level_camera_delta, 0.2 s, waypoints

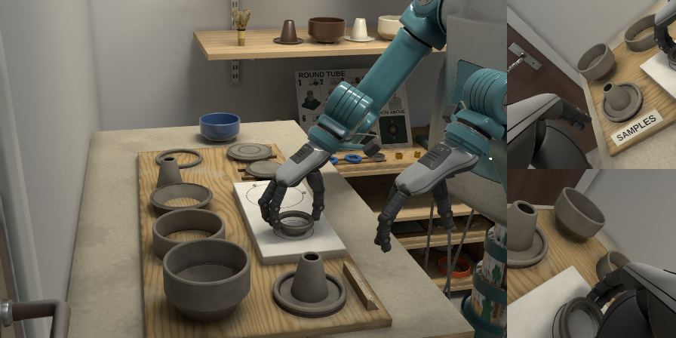R 79 492 943, 1 100 0, -93 0 -37, 65, tips 15 6 124, 21 85 125, 4 86 125. L 243 417 761, 4 100 2, 92 -4 39, 96, tips 15 12 123, 21 -106 124, 4 -106 125. Camera 555, 0 39 92, 100 -1 0

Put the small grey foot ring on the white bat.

R500505501500500500486t501510500i500493500m500498500 L500500500500500501500
